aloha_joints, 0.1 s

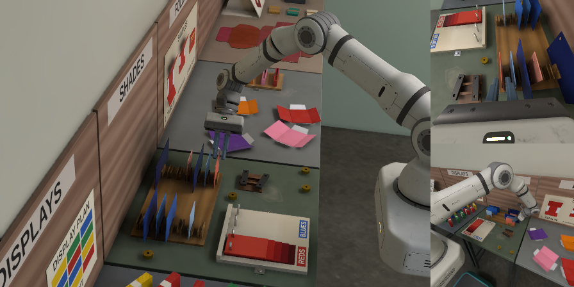R joints 35 65 72 35 73 36, 606 -228 77, 1 66 -75, 100 -1 1, 14. Torso joints 603. Base. Camera 413 1366 1067, 11 -85 -51, -99 -16 5
[0.604, 1.132, 1.253, 0.610, 1.267, 0.631, 0.13, 0.603, 0.000, 0.000, 0.000]

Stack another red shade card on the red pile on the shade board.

[0.605, 1.143, 1.246, 0.609, 1.264, 0.628, 0.13, 0.603, 0.000, 0.000, 0.000]
